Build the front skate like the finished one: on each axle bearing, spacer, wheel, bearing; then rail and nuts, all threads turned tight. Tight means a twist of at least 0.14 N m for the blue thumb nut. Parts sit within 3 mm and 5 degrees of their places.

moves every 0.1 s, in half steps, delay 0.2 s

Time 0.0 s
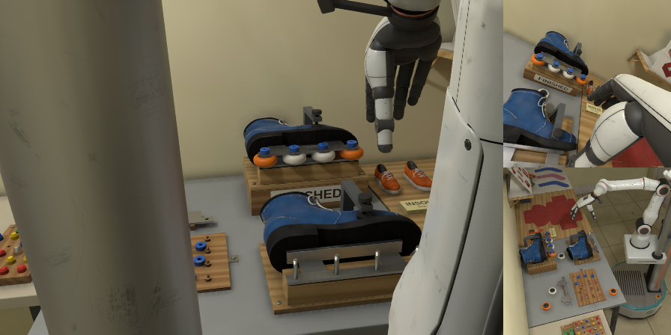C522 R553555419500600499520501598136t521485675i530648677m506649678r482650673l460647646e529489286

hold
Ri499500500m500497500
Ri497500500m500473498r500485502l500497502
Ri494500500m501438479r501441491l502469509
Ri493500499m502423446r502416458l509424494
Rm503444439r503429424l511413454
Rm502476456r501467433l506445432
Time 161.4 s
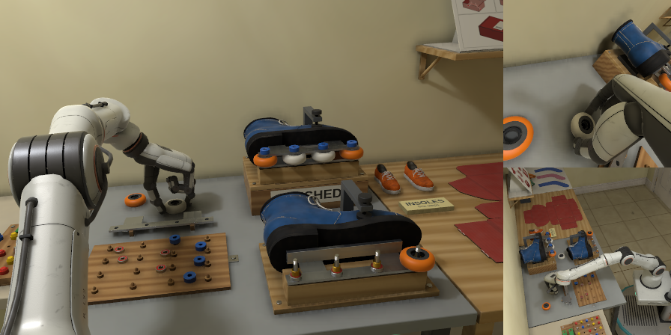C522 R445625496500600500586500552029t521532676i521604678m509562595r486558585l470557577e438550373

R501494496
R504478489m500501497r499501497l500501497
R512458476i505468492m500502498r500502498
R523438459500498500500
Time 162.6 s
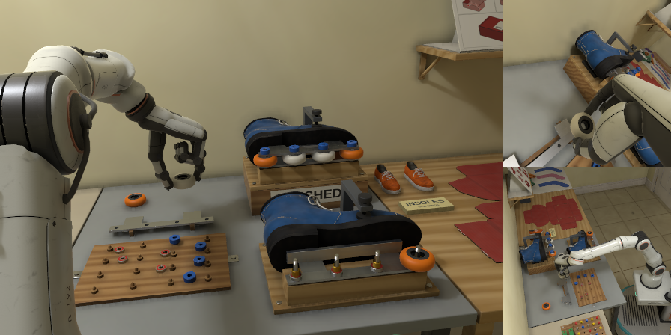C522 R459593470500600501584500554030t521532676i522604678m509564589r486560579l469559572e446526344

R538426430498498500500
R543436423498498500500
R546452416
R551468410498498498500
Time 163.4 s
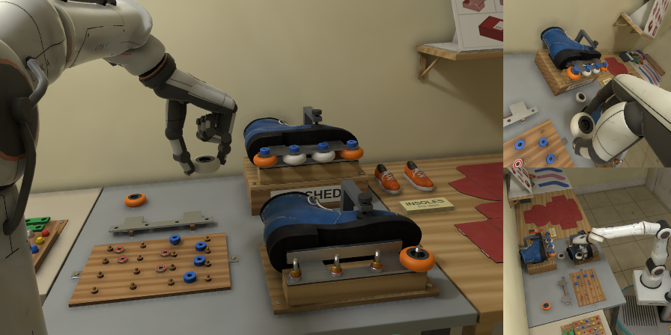C522 R476574438500600501582500558030t521532676i522604678m509564589r486560579l469559572e451516313

R552498405
R552498407498498498500
R556496406
R565500423498498498500
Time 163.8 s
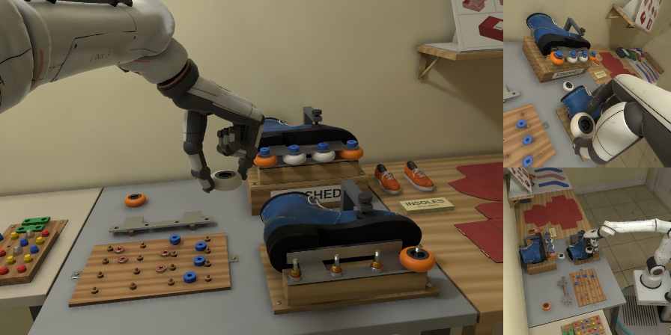C522 R488575417500600501580500559030t521532676i522604678m509564589r486560579l469559572e450516293

R580508449t504530492r499501500
R595520473498498498500
R599532488
R601540496500498498500
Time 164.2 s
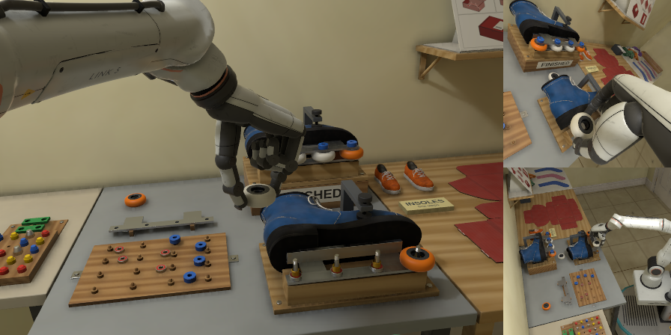C522 R503576403500600500579500561030t522532676i522604678m509564589r486560579l469559572e443518282

R600542500
R598544501502498498500
R597544499
R595542497501498496500
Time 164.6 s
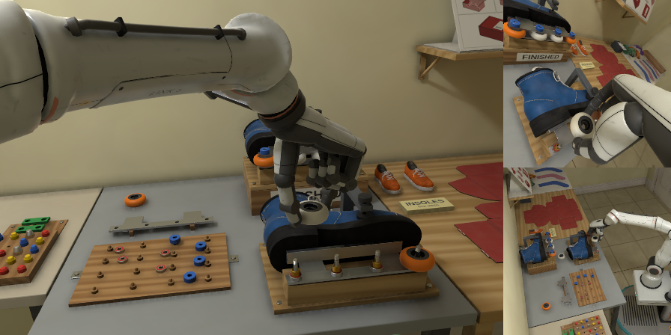C522 R524584402499600499578501563031t522532676i522604678m509564589r485561580l469559572e443516291

R589540498
R575538499
R557538500500500498500
R535534502
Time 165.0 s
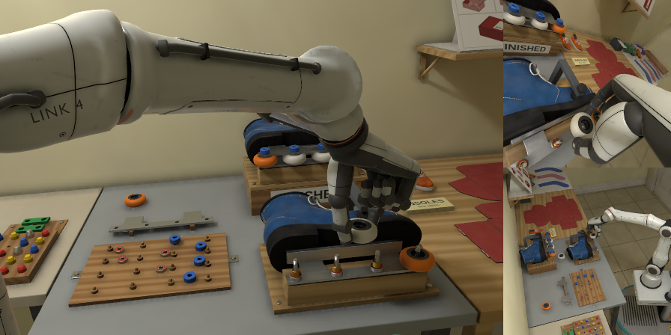C522 R544594401499600499577501564031t522532676i522604678m509564589r485561580l469559572e450515302

R514536501
R502534500
R498532500502500498500
R498528500
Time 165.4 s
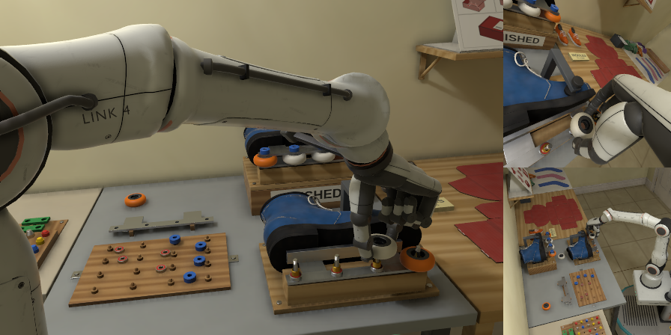C522 R550602401499600499576501564031t522532676i522604678m509564589r485561580l469559572e455515307

R500524500
R500520500
R498516500
R498510500
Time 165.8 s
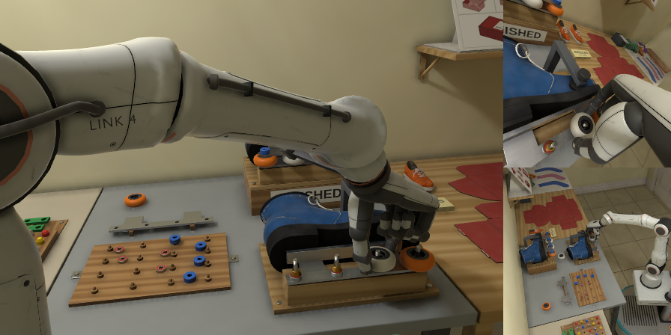C522 R550608402500600500576500565031t522532676i522604678m509564589r485561580l469559572e456515308

R500504498
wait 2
Rt503523495i502476495
Rt501508499i501492499
Rt500499500i500501500
